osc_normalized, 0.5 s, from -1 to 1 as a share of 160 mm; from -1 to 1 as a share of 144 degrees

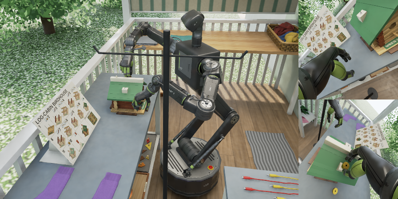R 430 -173 209, -2 1 -100, 66 75 0, 32, tips 15 23 124, 24 70 126, 7 70 126, -10 40 66, -21 39 59. L 463 132 131, 3 3 -100, -84 54 -1, 37, tips 15 -21 124, 24 -73 125, 7 -73 125, -10 -40 66, -21 -39 60. Base. Camera 881 1273 942, -32 -79 -53, -92 39 -3

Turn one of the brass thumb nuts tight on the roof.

[0.004, -0.011, -0.005, 0.003, -0.005, 0.371, 0.33, 0.000, 0.000, 0.000, 0.000, 0.000, 0.000, 0.000, 0.000, 0.000, 0.000, 0.000, 0.000, 0.000, 0.000, 0.000, 0.002, -0.001, -0.001, 0.000, 0.000, 0.000, 0.23, 0.000, 0.000, 0.000, 0.000, 0.000, 0.000, 0.000, 0.000, 0.000, 0.000, 0.000, 0.000, 0.000, 0.000, 0.000, 0.000, 0.000, 0.000]
